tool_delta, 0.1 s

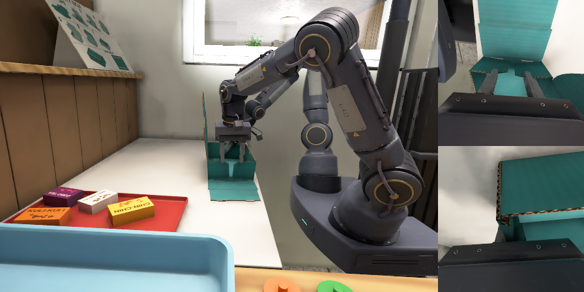R 25 288 1020, -56 83 -1, 4 1 -100, 9. L 51 243 791, 2 99 16, -100 3 -3, 51. Base. Camera 323, 1 25 97, 100 -3 0

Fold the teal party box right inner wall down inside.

R507500511499500501496 L504499512501502499502 B500500500
